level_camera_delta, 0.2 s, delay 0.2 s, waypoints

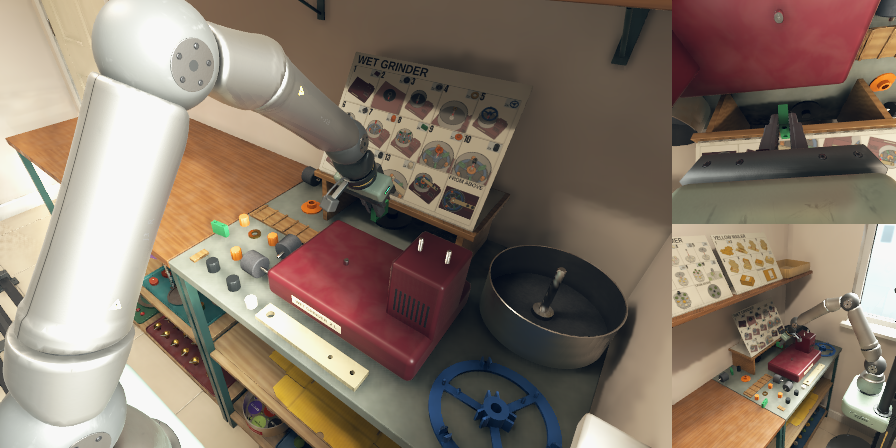R 84 482 693, 31 88 37, -77 0 63, 13. Base. Camera 1494, 0 60 80, 100 0 0

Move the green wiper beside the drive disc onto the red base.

R514457472500510501494
